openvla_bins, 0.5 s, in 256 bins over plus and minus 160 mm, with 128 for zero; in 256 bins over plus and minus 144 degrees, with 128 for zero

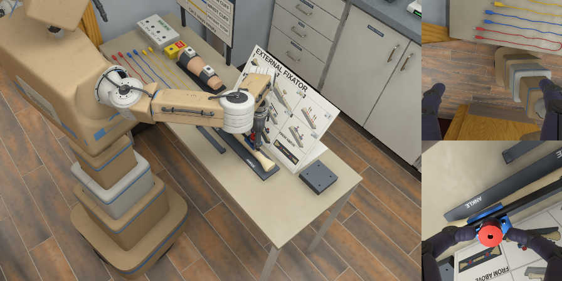R 158 -9 1347, 0 58 82, -11 -81 57, 37, tips 0 -27 130, 0 26 131. L -464 -510 1444, 0 57 82, 76 54 -38, 126, tips 0 75 146, 0 -74 147. Base. Camera 1215, 0 -57 -82

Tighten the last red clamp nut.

127 128 127 128 95 82 74 128 128 128 128 128 128 128 128 128 128 128 128 255 128 128 128 128 128 128 128 128 128
